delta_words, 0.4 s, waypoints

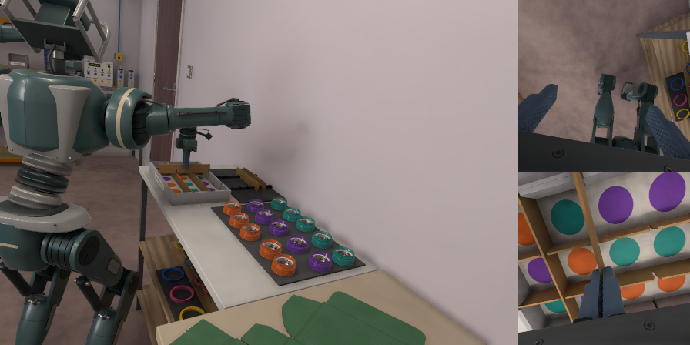R -243 424 1313, 0 100 0, 48 0 -88, 2. L -737 198 1332, 0 100 0, 99 0 -10, 110. Base. Camera 499, 4 30 95, 99 -15 0

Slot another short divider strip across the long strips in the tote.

R down 24 away 1 tipaway 0 close 2 B500500500
